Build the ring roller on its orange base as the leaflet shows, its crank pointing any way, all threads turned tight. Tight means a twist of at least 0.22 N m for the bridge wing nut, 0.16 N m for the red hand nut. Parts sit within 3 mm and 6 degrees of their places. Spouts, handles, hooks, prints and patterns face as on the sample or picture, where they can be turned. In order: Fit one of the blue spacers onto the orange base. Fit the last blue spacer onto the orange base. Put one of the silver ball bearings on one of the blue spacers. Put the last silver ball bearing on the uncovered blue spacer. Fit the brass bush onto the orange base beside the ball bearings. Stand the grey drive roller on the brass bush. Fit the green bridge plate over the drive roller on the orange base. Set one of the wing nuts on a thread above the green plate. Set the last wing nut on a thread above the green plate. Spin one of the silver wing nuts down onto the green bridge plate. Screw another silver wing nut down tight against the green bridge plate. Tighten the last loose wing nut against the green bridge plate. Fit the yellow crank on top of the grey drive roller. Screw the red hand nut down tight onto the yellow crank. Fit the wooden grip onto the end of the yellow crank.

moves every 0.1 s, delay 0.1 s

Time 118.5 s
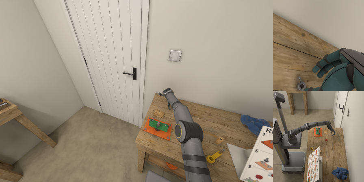C536 R578647399500600500584500555031t512517605i520561605m505560605e557591304

R501521499t500504500i500497500m500497500
R501515499t500506500i500495500m500495500
R501510499t500506500i500495500m500495500
Rt500505500i500495500m500495500
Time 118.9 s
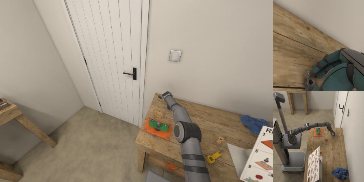C536 R578655398500600500584500554025t513520605i520558605m505558605e556594305

R500502500t500505500i500495500m500495500
Rt500506500i500495500m500495500
Rt500506500i500495500m500495500
Rt501507500i500494500m500495500
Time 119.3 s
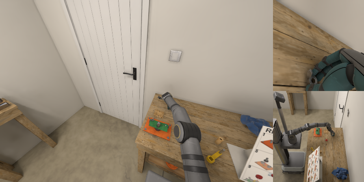C536 R578656399500600500584500554015t512525605i520552606m505552605e556594305

Rt501502499i500500499m500494500
Rt501507498i500497499m500498499
Rt501512496i499496498m500498498
Rt501516495i499494498m500497497
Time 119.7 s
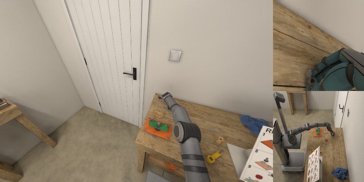C536 R578656399500600500584500554012t512525605i520551605m505548606e556594305

Ri499494498m500496497
Rm500495498
Rt502513496
hold
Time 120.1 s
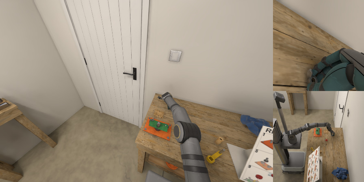C536 R578656399500600500584500554010t512527605i520550605m505549605e556594305

R502499499
R502491497500497500500
R503481494500492500500
R504477487501480500500
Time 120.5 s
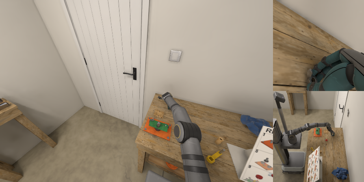C536 R578656398500600499583500555010t512527605i521551605m505549605e557593304

R505481479500469500500e524451469
R505487474500461500500
R506490472500458500500
R506491472500458501500
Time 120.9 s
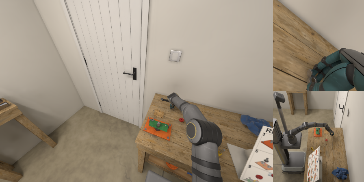C536 R580649392500600500561500580010t512527605i521551605m505549605e564577295

R506492472500458501500
R506492473500457500500
R507491473500457500500
R507490473500457501500
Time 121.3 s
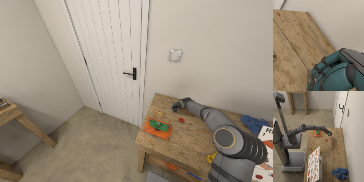C536 R582646382501600500511500599010t512527605i521551605m505549605e579571283

R507490473500457501500
R507490473500457501500e543534480
R508490473500458501500
R508491474499460502500
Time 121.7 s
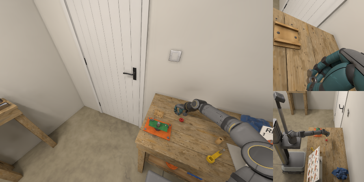C536 R584643372502600500458500591010t512527605i521551605m505549605e597579273

R507493476499463501500
R505495482499471501500
R503497487499479501500
R502498493499489501500
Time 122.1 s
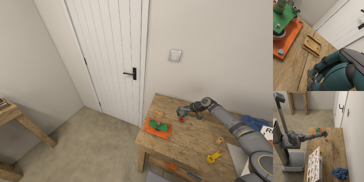C536 R586640363501600501422500562010t512527605i521551605m505549605e603588271

hold
hold
hold
hold
B494506500
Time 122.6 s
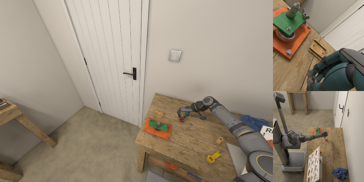C536 R586640362500600500416500554010t512527605i521551605m505549605e604589272

B484517500
B472528500
Rt502513496i498493497m500495497 B464535500
B461539500
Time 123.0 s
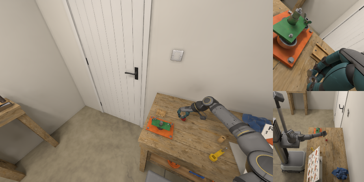C536 R586640361500600500416500554010t512527605i521551605m505549605e603589272

B463538499
B468533499
R501500500t502511497i499493498m499495498 B476523500
Rt502509498i499494499m499496499 B487512500
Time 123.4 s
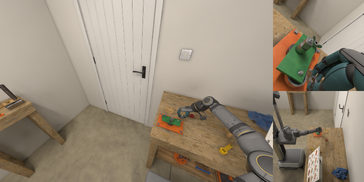C536 R587640362500600500416500554010t512527605i520551605m506549605e604589272

hold
hold
Rt501510497
hold
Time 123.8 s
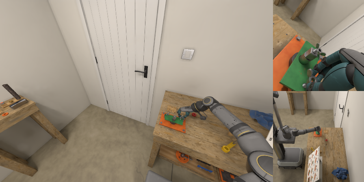C536 R586640361500600500416500554010t513527605i520551606m505549605e603589272

hold
Rt500511497
hold
Ri499493498m500496498
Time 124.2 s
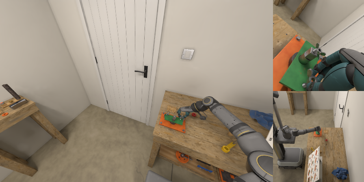C536 R586640361500600500416500554010t513527605i520551606m505549605e604589272

hold
hold
R501504500
R502509501t501512497
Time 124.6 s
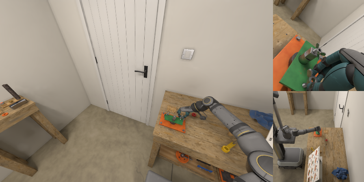C536 R586640361500600500416500554010t512527605i520551606m505549605e604589272

R502510501
R502508500
R501505500t501512496i498493497
R501504499500503500500i498492497m500495498
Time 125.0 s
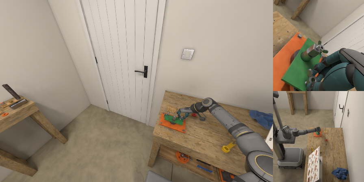C536 R587643362500600500416500554010t513527605i520551606m505549605e604590272

R500502500500518500500
R500501500500535500500t501513496m500496498
R500500500500546500500
R500501499500549500500t503512497i499494498m500497499
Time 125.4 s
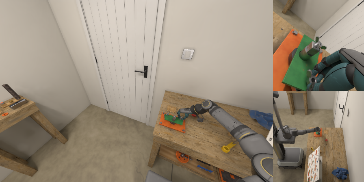C536 R587644362500600500429500570010t511527605i520550605m505548605e604586268

R500501500500550500500t504510498i499495499
R500501500500547500500
R501499500501532500500t504511497i499495498
R501497500501516500500t505513497i499494498m500495498
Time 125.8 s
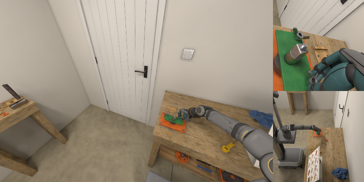C536 R587644362500600499483501598010t510527605i520550606m505549605e591568264

Rt505514496
Rt505510497i499495498m499496498
hold
hold
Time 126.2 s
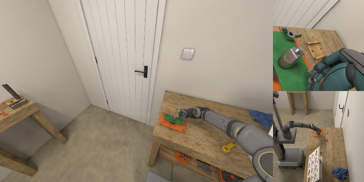C536 R587644361500600500497500600010t511527605i520550606m506549605e586563264

Rt504511497i499494498
Rt504512497i499493498m500495498
Rt504513496
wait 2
R499500500t502507498i499496499m500498499
Rt500499500i499500500m499500500
Ri500501500m500501500
R500499500t501499500i500502500m500502500
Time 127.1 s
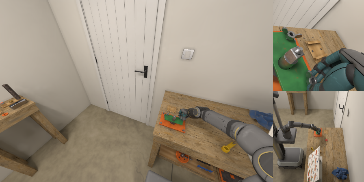C536 R587644362500600500497500600012t511526605i520551606m504549605e585563265

R500491498500503500500t501498500i500502500m500502500
R500483496500507500500t501498500i500503500m500503500
R498481491499516500500t501493500i500508500m500508500
R498486488499523500500
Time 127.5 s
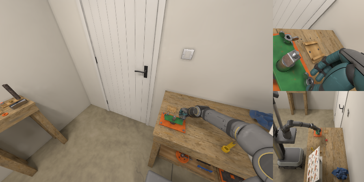C536 R587640361500600500502500600017t512523605i520554606m505553605e583562264

R498492488500523500500t501496499
R499495491501518500500m501502500
R500498495500510500500
R500499498500505500500
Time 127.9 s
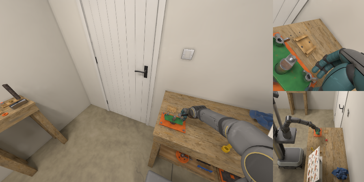C536 R586637357500600500528500596028t513518604i520560606m505559605e570555262

Rt500501500
R501500500500500500500
hold
R501500500
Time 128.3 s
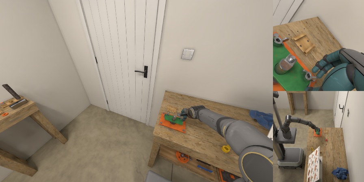C536 R586637356500600500530500595028t513519604i520560606m506559605e569554262

hold
Rt512504500i500508500m500505501
Rt533521494i501529497m500522503
Rt542538481i502547486m499548496
Rt530550467i501545480m498558482
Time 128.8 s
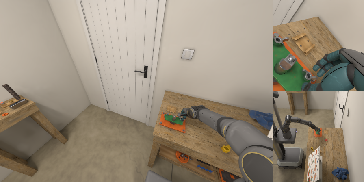C536 R586637356500600500530500595032t527525604i521571606m506567607e569554262

Rt501551462i501529482m498544479
Rt491533475i500515488
Rt493515488i500504496m499504496
Rt497502499i497491508m499495504
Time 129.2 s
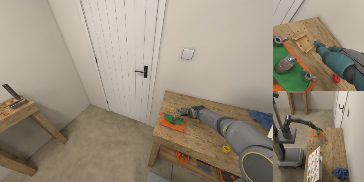C536 R586637356500600500530500595027t553581566i522617585m504626589e569554262

Rt497488508i492467521m499462517
Rt490476511i493441521m500425502
Rt480466506i496435510m502423470
Rt473465496i499458501m503452461
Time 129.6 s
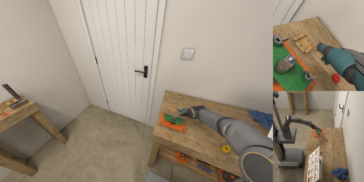C536 R586637356500600500530500595000t546574572i515587605m502584605e569554262

Rt479474494
Rt489486496
Rt496495498m500499495
R500501500t497497499i500495499m500500496
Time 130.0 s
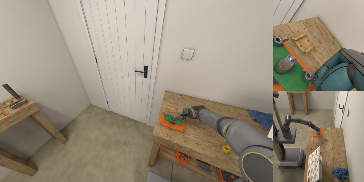C536 R586637356500600500530500595000t520540569i514545606m505536567e569554262

R500509500t498498499
R500517499
R500519499
R499514501
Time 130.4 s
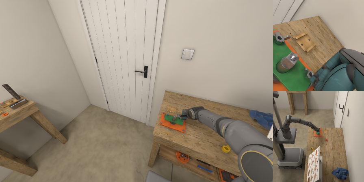C536 R586640356500600500530500595000t518537568i514540605m505536563e569555263

R492508508
R486503516
R492501523
R504500526
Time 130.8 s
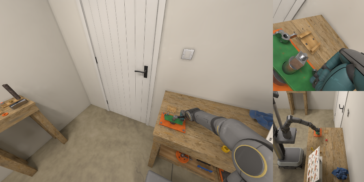C536 R583644359500600500530500595000t518537568i515539604m505536563e569556267

R520500520i500502501
R528500508i500502501e520510503
R527500491
R519500478i499504501
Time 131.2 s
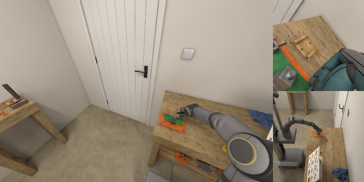C536 R588644366500600500530500595000t518537568i515538604m505536563e574560271

R503500472
R489500474
R477500486i499502501
R473500500
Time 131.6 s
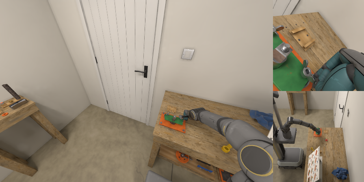C536 R590644358500600500530500595000t518537568i514541605m505536563e573557265

R478500516i500501500
R488500526i500499500
R505501528
R519501521
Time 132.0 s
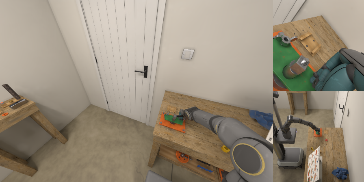C536 R583644361500600500530500595000t518537568i515539604m505536563e570557268

R527501506
R527500491i499504501
R517500478
R503499472
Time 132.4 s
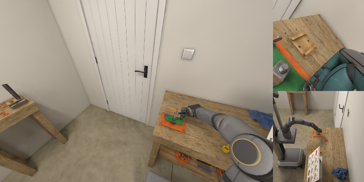C536 R590644365500600500530500595000t518537568i514540605m505536563e575560270

R487499476i499502500
R475500486i500498500
R473500503
R476500518i501495499
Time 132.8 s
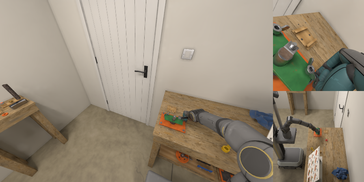C536 R588644356500600500530500595000t518537568i513547606m505536563e571556265

R490500528
R505501529i500498499
R521501519
R529501505i500501500
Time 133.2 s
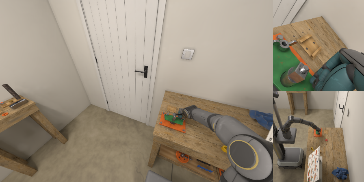C536 R583644364500600500530500595000t518537568i515538604m505536563e571558270

R526500488i499503501
R517500477
R500500472i499503501
R486500476i499503501
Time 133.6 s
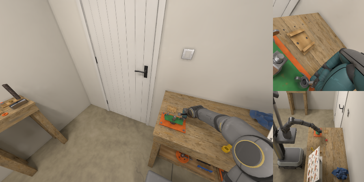C536 R592644362500600500530500595000t518537568i514541605m505536563e575559269

R475500489i499502501
R472500504i500499500e489497503
R479500519i500497499
R490500528i501496499
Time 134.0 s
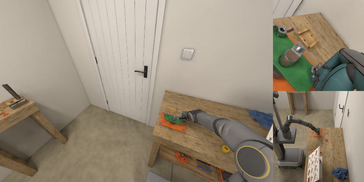C536 R585644357500600500530500595000t518537568i514544606m505536563e569556266

R507501527i501496499
R521501519
R528501503
R526500488
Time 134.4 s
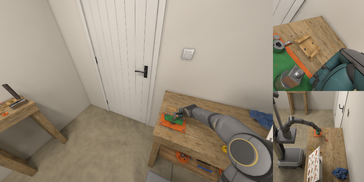C536 R586644365500600500530500595000t518537568i515537603m505536563e573560271

R515500476i499502500
R501500472i499502500
R484500477
R474500489i500498499
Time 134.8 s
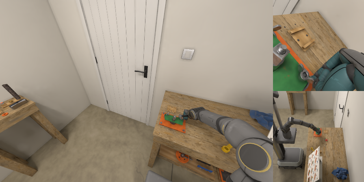C536 R591645359500600500530500595000t518537568i514541605m505536563e574558267

R474500506i500497499
R479500519i500496499
R493500527
R507501527i500498499
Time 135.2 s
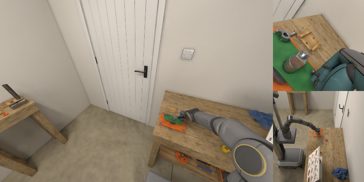C536 R583644359500600500530500595000t518537568i514540604m505536563e569557267

R522501517i500498499
R529501503
R524500486
R515500475
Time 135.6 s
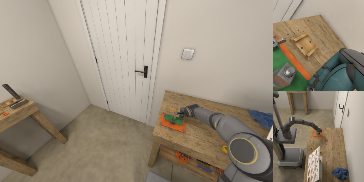C536 R588645366500600500530500595000t518537568i516534602m505536563e574560271

R499500472
R485500477
R476500492
R475500506
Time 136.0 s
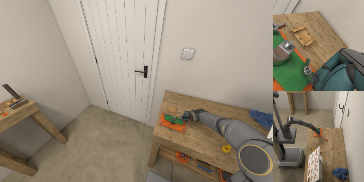C536 R590645357500600500530500595000t518537568i515539604m505536563e572557266

R483500510i501496498
Ri501496498
Ri500498499
hold
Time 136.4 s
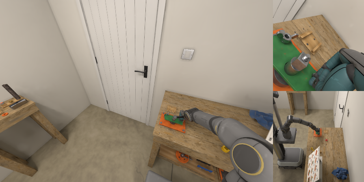C536 R583645359500600500530500595000t518537568i516533601m505536563e569556267

hold
R503498498
R504495495
R502487496i499502502
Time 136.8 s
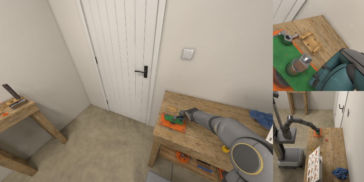C536 R583645359500600500530500595000t518537568i516532601m505536563e569556267

R495481500500498500500i499505503
R482481509500495500500
R469486516500491500500i499503501e502502503
R464492519500490500500i500503501
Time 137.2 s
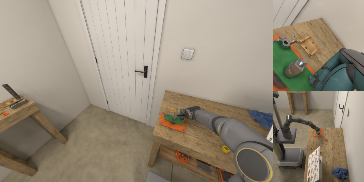C536 R581639359500600500528500596000t518537568i515538604m505536563e568555264

R466495518500490500500i500501500
R470497514500492501500i500501500
R480498509500494500500
R490499505i500501501
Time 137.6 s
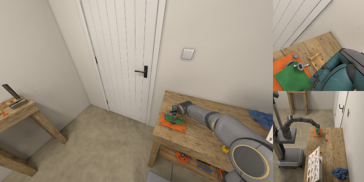C536 R569637365500600500516500599000t518537568i515538604m505536563e569557267

hold
Ri500501500
hold
hold
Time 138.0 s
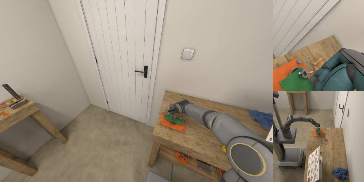C536 R566636366500600500513500599000t518537568i515539604m505536563e569557269

hold
R501510500
R501518500
R502520500
R499514500
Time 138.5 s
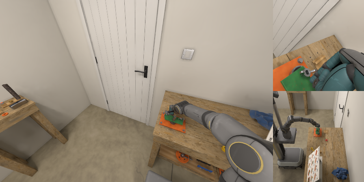C536 R566640366500600500513500599000t518537568i515540604m505536563e569558270

R490508500
R480503502
R479500512
R485499522i499503501
